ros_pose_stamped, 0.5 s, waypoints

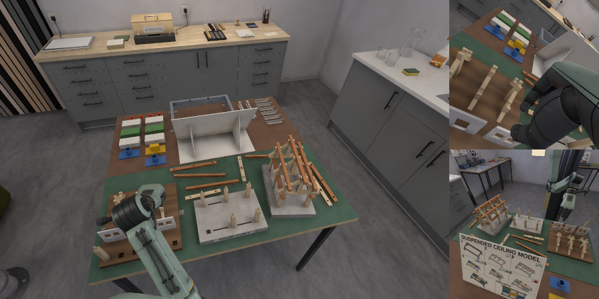R 191 515 153, 3 3 -100, 65 76 4, 14, tips 20 33 149, 21 80 150, 8 52 89, -13 48 80. Base. Head 44 45. Camera 88 57 863, 50 49 -71, 70 -71 0
pose: {position: {x: 0.1907, y: 0.5151, z: 0.1534}, orientation: {x: 0.349, y: 0.937, z: 0.021, w: 0.007}}
gripper: {position: 0.0136}
thumb: {thumb_x: 0.0197, thumb_y: 0.0333, thumb_z: 0.1486}
index: {index_x: 0.0205, index_y: 0.0795, index_z: 0.1502}
middle: {middle_x: 0.0084, middle_y: 0.0524, middle_z: 0.0889}
ring: {ring_x: -0.0135, ring_y: 0.0484, ring_z: 0.0796}
base: {forward: 0.0000, left: 0.0000, turn_left: 0.000}
head: {pan: 0.775, tilt: 0.793}

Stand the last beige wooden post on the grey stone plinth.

pose: {position: {x: -0.0023, y: 0.5630, z: 0.1480}, orientation: {x: 0.347, y: 0.938, z: 0.019, w: 0.004}}
gripper: {position: 0.0134}
thumb: {thumb_x: 0.0195, thumb_y: 0.0329, thumb_z: 0.1485}
index: {index_x: 0.0204, index_y: 0.0798, index_z: 0.1501}
middle: {middle_x: 0.0083, middle_y: 0.0525, middle_z: 0.0884}
ring: {ring_x: -0.0134, ring_y: 0.0484, ring_z: 0.0797}
